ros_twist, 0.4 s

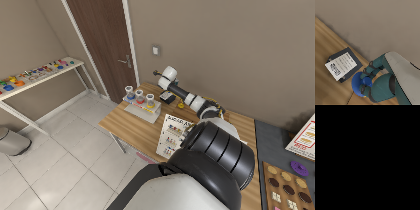R 407 -634 229, 0 0 -100, 31 -95 0, 9, tips 16 34 124, 24 57 126, 7 58 125, -10 43 56, -22 42 51. Base. Head -49 47. Camera 43 -67 757, 45 -51 -73, -75 -66 0

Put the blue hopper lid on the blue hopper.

twist: {linear: {x: 0.131, y: 0.086, z: 0.161}, angular: {x: 0.01, y: 0.00, z: 0.29}}
gripper: {position: 0.000}
thumb: {thumb_x: 0.000, thumb_y: 0.000, thumb_z: 0.000}
index: {index_x: 0.000, index_y: 0.000, index_z: 0.000}
middle: {middle_x: 0.000, middle_y: 0.000, middle_z: 0.000}
ring: {ring_x: 0.000, ring_y: 0.000, ring_z: 0.000}
little: {little_x: 0.000, little_y: 0.000, little_z: 0.000}
cmd_vel: {linear: {x: 0.000, y: 0.000}, angular: {z: 0.000}}
head: {pan: 0.00, tilt: 0.00}
